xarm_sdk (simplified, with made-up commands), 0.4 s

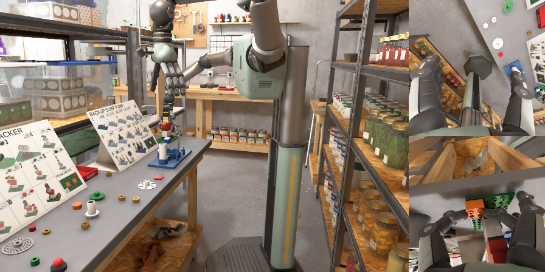R 478 -502 25, 7 38 -92, -92 38 9, 25, tips 0 -25 129, 23 79 145, 0 19 130, -23 78 145. L 464 386 398, 0 -1 -100, 54 -84 0, 126, tips 0 76 145, 23 -74 147, 0 -74 147, -23 -74 147. Base. Camera 435 1406 502, -10 -96 -25, -99 10 1
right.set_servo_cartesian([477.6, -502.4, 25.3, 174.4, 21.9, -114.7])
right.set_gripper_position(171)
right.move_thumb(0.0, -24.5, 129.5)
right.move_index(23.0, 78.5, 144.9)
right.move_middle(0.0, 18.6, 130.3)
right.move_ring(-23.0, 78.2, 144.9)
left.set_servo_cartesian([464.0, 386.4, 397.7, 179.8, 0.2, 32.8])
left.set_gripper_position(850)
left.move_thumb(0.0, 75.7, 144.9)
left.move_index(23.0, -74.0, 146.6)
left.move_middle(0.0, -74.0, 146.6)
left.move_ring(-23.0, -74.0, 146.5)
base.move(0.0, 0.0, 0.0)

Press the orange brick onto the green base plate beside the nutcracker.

right.set_servo_cartesian([473.3, -502.7, 10.9, 173.8, 20.9, -114.9])
right.set_gripper_position(70)
right.move_thumb(0.0, -15.2, 125.3)
right.move_index(23.0, 77.5, 144.9)
right.move_middle(0.0, 5.0, 123.8)
right.move_ring(-23.0, 78.6, 144.9)
left.set_servo_cartesian([464.0, 387.2, 397.5, 179.8, 0.2, 32.8])
base.move(0.1, 0.2, 0.0)
